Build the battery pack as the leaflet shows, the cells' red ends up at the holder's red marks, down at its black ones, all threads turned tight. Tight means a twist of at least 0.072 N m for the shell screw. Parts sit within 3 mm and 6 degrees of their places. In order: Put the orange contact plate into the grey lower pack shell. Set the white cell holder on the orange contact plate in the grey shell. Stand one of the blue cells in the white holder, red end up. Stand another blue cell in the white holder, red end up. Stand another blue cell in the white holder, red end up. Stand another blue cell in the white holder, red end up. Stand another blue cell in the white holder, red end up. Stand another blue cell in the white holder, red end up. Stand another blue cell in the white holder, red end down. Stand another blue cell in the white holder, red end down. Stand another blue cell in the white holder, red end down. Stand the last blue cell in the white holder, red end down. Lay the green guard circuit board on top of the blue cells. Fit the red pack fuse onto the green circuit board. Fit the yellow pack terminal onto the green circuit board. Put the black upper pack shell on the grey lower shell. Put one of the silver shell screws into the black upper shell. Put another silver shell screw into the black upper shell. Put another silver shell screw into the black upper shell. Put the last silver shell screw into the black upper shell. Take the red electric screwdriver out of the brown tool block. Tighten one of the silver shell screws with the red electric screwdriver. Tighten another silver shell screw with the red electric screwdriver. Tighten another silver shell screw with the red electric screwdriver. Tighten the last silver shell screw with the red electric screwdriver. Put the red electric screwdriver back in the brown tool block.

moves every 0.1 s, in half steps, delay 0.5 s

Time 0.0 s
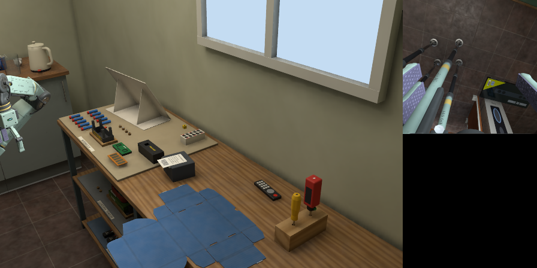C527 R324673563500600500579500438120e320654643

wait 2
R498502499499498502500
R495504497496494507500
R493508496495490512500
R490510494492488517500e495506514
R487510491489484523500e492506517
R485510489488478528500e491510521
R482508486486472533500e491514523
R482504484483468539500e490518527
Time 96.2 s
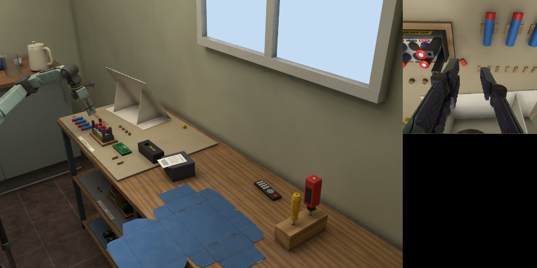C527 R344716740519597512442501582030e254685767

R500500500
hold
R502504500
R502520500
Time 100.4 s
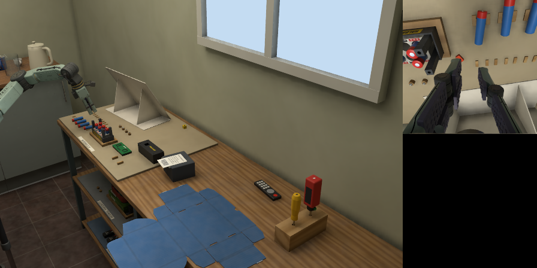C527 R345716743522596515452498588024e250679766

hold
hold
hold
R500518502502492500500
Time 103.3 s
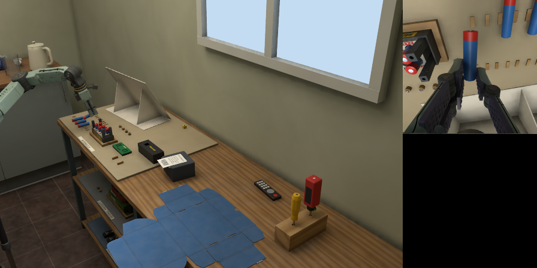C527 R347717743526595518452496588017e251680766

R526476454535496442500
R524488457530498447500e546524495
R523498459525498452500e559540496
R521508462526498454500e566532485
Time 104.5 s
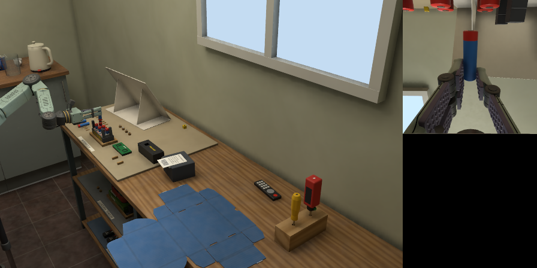C527 R361708719582504557443500582017e267683761

R502518500
R502536500
R502542500
R500536500
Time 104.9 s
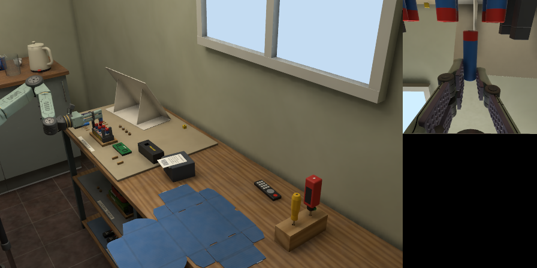C527 R361710718582500557443501582017e270685760

R500528500498500500500
R500518500
R500510500
hold
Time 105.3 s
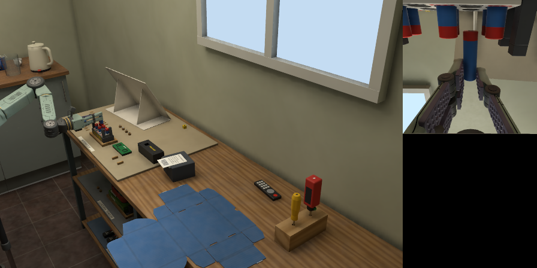C527 R361715718582500557443501582017e271687760

hold
hold
R498504500
R498508500500500500510
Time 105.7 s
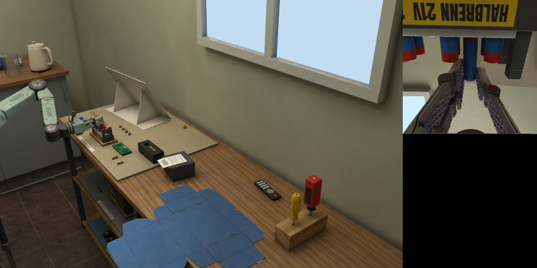C527 R361720718582500557443501582017e273690760

R500508500500500500506
hold
hold
hold
hold
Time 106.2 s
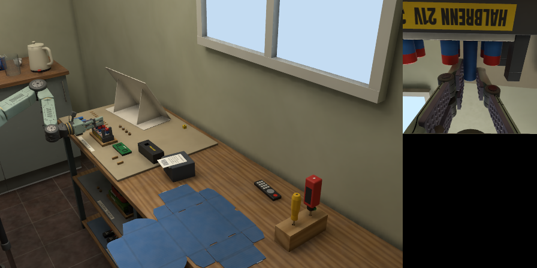C527 R361721718582500557443501582017e273691760

R497474505499500502500
R493450512494500510503
R481444532482500527500
R469458549471500542504
R466470552470500545500
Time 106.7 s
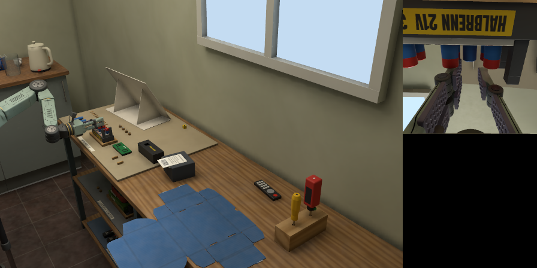C527 R361721718582500557443501582023e273691760

R468482545471500540500
R468494545470500543500
R464500554467500548503
R459510558464500552500
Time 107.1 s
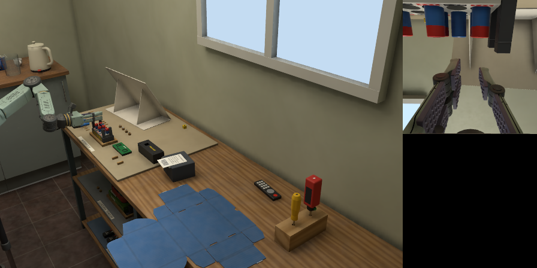C527 R359713723581516557442501582027e266686763

R458520556462500555500
R459530551462500555500
R463534549465500550500e497508503
R467536541468500545500e504506501
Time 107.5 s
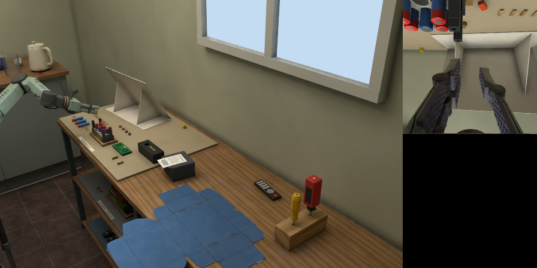C527 R351709733570551550442501581028e249683768

R470538538471500542500
R469548539470500545500
R468556543469500547500e519496495
R475556533476500537500e511490495
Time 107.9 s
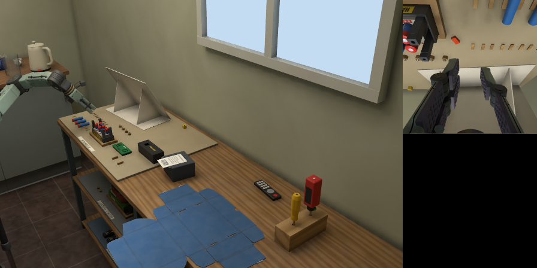C527 R343713744544584531442501581030e241685770

R483546521487500522500
R492528508494500510500
R497512505
hold
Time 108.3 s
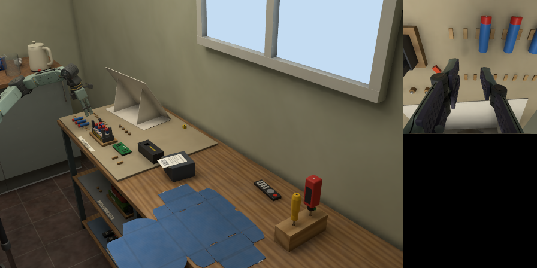C527 R336722753515599509442501581030e243688770

hold
R502522501
R502542501
R502546501
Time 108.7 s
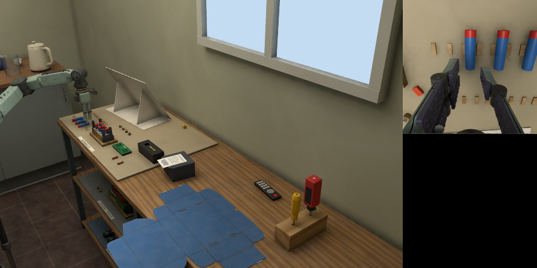C527 R333730757500600499442501581030e245688770

R500536502
R500518500
R500508500
hold
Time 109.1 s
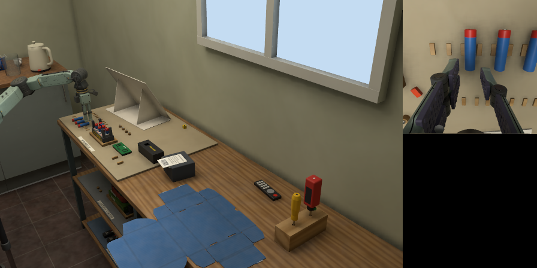C527 R333733757500600500442500581030e246689770

R500500500502500500480
hold
hold
hold
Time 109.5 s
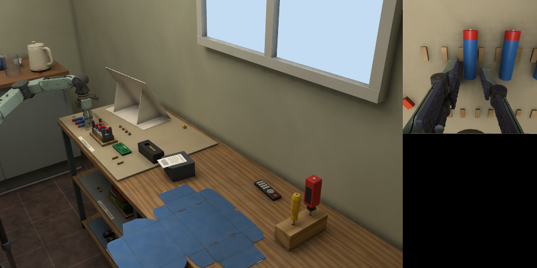C527 R333739757500600500442500581030e245694771

hold
hold
hold
hold
R500470500e499478496
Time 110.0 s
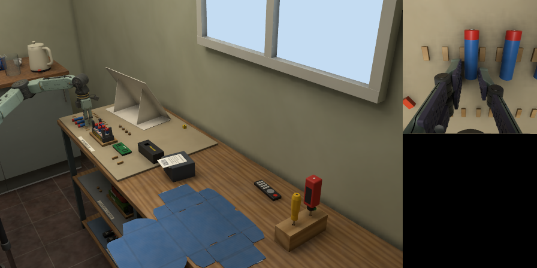C527 R333739757500600501442500581019e245693771

R503438495503500495500e500464494
R515408478512500483500e494452491
R529398460523500467500e485446489
R538408447530500457500e481450490
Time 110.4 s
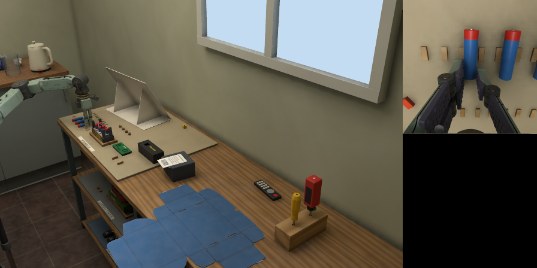C527 R333739757500600501442500581017e245693771

R539426443531500453500e483456490
R540444445529500453500e487466491
R542452446529500453500e496470491
R545458439532500449500e517492494
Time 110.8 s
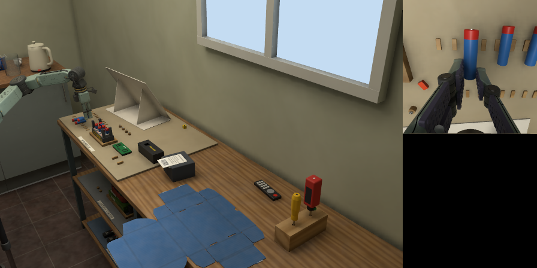C527 R335726754508599506442500581017e245687770

R550462430537500443500e539502492
R553472425541500440500e560502485
R553480425539500443500e580514482
R547490432533500450500e583518479
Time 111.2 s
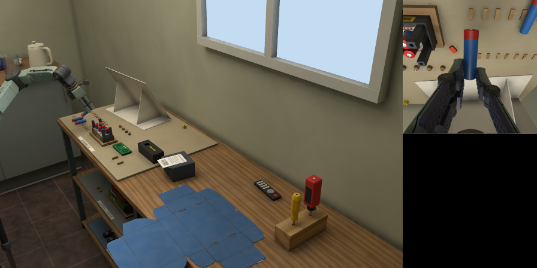C527 R344711743539588528441500581017e242678768

R542498438530500455500
R542506438530500455500
R542514436531500453500
R534526446525500461500
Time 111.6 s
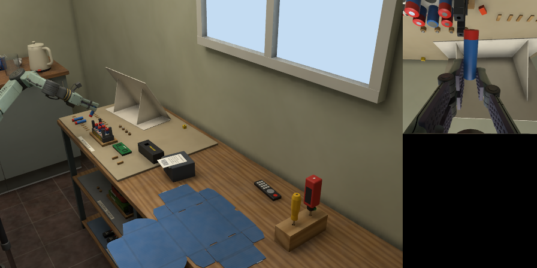C527 R354704729568555548441501581017e249676766

R520532466516500475500
R509522485507502488500
R503510495
hold
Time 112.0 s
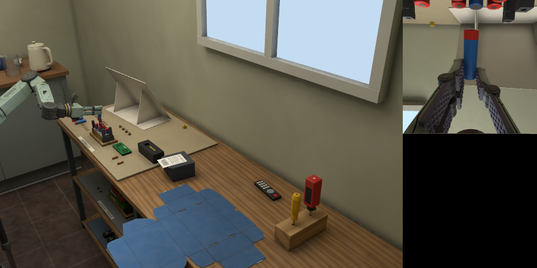C527 R363705715580518557442502581017e267678759

hold
R500518502
R500534502499500502500
R500542500
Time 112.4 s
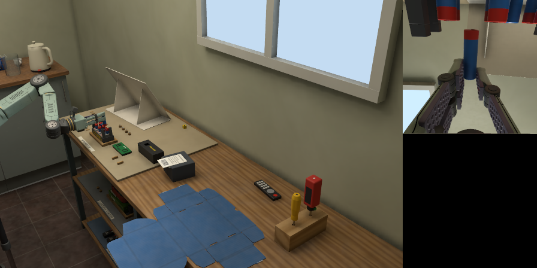C527 R367710709582499557443503582017e281681751

R500534500
R500526500
R500518500
R500510500
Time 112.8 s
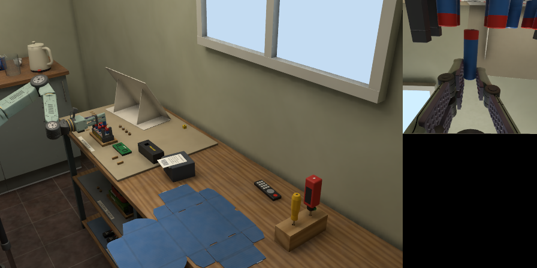C527 R367712709582499557443503582017e281681752

hold
hold
R500506500
R500512500500500500510
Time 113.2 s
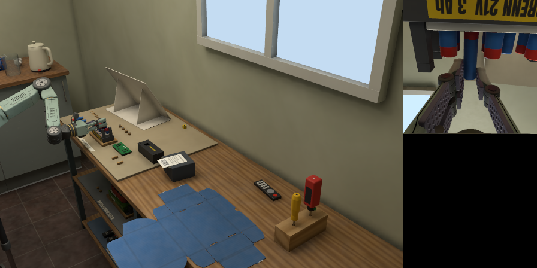C527 R367719709582500557443503582017e283686751

R500510500500500500506
hold
hold
hold
hold
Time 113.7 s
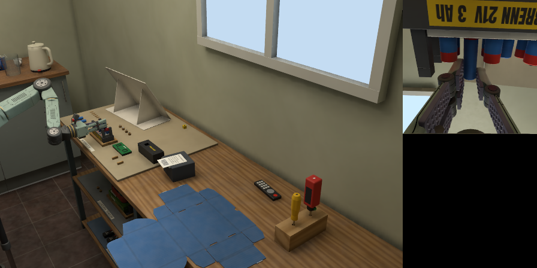C527 R367720709582501557443503582017e284687751

R497476505499500502500
R492452517494498508503
R472444544482498525500
R454456569471500542504
R449470575470502545500
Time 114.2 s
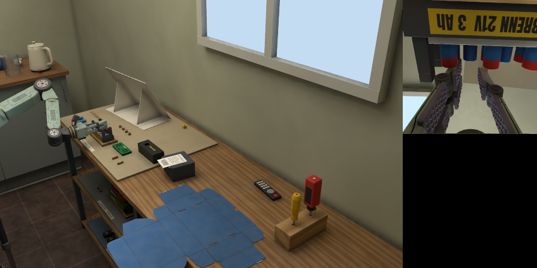C527 R367721709582500557443503582023e284687751

R452480570471502542500
R454494569472500544500
R447500577467500550500
R439508585464500554500
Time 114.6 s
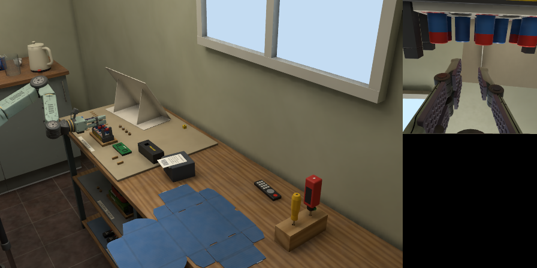C527 R365714713581510558442503581026e276683756

R437518586462500555503
R440528583462500555500
R445536576464500552500e473514507
R451538566469500547500
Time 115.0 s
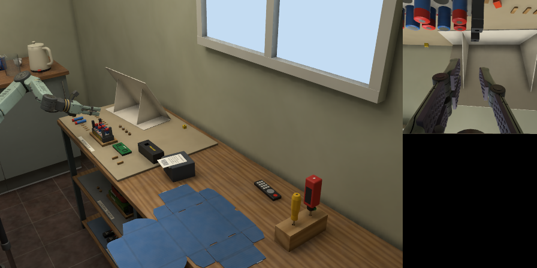C527 R355710728572547551442502581027e252680766

R454540561472500544500
R452548564470500545500
R449556568471500547500e511508501
R461554551478500534500e503488497
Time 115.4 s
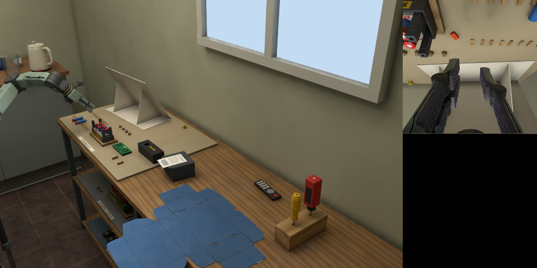C527 R342712746547582533441501581030e237683770

R477548531487500522500e501490498
R491530513494500510500e502502500
R497512505e502506501
hold
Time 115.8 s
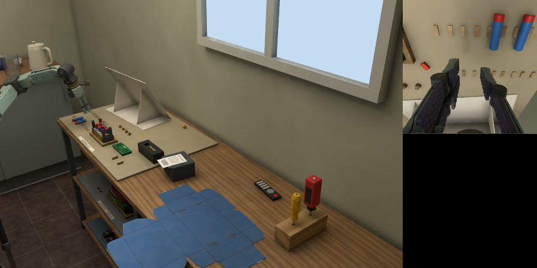C527 R331721759518598512441501581030e236687771

hold
R502522500
R502542501
R502548501
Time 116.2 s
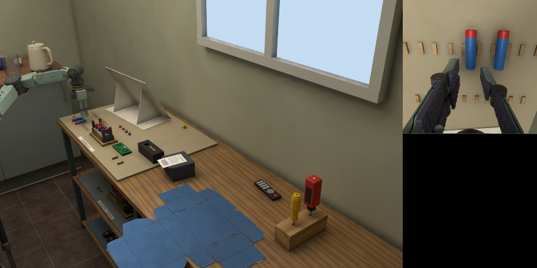C527 R326730767500600500442500581030e237687771

R502534501
R500518500
hold
hold
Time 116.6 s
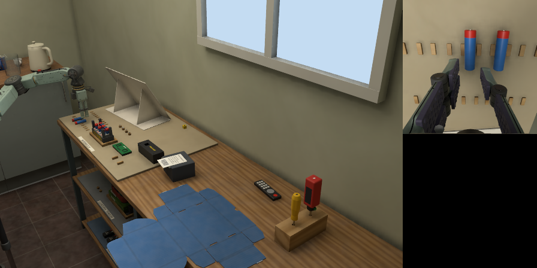C527 R326732767500600500442500581030e237688771

R500500500500500500480
hold
hold
hold
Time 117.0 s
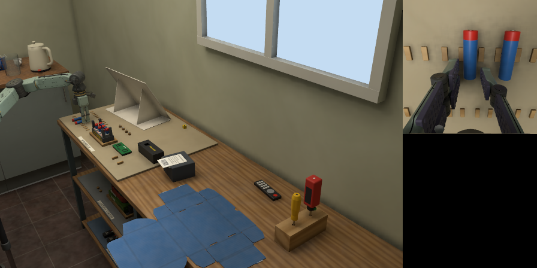C527 R326739767500600500442500581030e237692772

hold
hold
hold
hold
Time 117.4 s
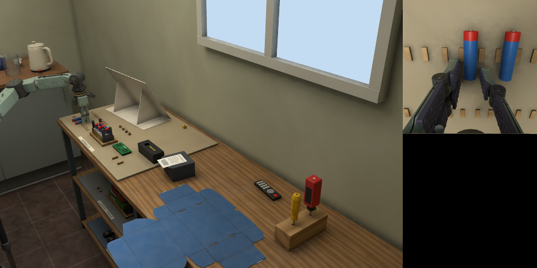C527 R326739767500600500442500581025e237692772

R500470500502500500500e499478496
R503438495503500495500e498462492
R515408476512500483500e489452490
R526400456523500467500e477450489
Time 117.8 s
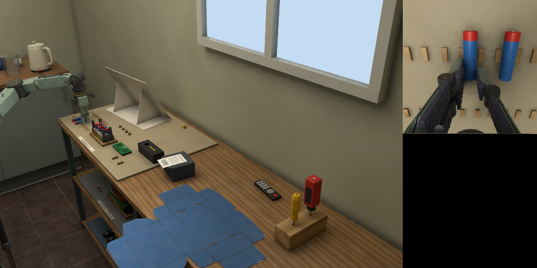C527 R326739767500600500442500581017e237692772

R533408442530502457500e468452489
R534428440532502455500
R537444441531500453500
R537454441529500453500
